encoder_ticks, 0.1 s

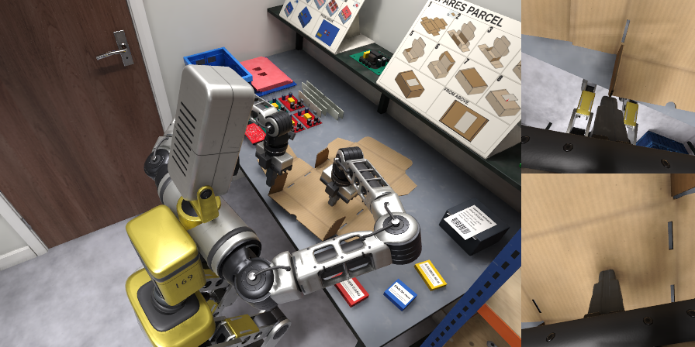R joints 109 29 -107 98 -71 73 -120, 444 -69 15, 0 14 -99, 6 -99 -14, 0. L joints 113 31 -94 117 -60 89 -92, 306 72 80, -15 -1 -99, 6 -100 0, 0. Torso joints 230. Base. Camera -149 -515 876, 41 57 -71, 80 -60 -3
3286,2375,826,3158,1243,2876,688,0,3336,2403,979,3377,1367,3056,997,0,230,0,0,2048

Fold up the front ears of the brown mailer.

3274,2372,819,3156,1239,2869,687,1,3339,2394,970,3312,1360,3077,946,0,230,0,0,2048
